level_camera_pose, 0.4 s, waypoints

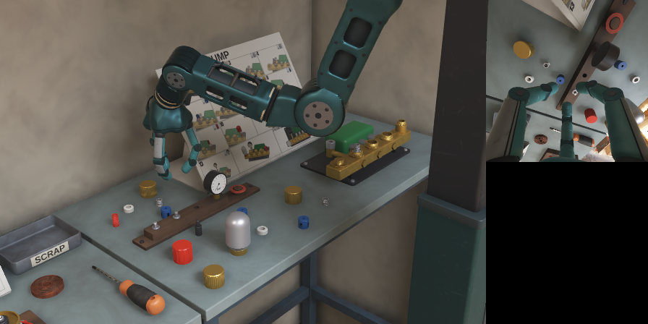R -166 594 1211, 1 100 1, 65 0 -76, 34, tips 0 -25 152, 22 13 153, -22 13 152. Base. Camera 707, -1 44 90, 100 3 0
R459648553501600501565500424034t500500500i500500500m500500500 B500500500

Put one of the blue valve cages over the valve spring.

R453660551500600500569500428034i499500500
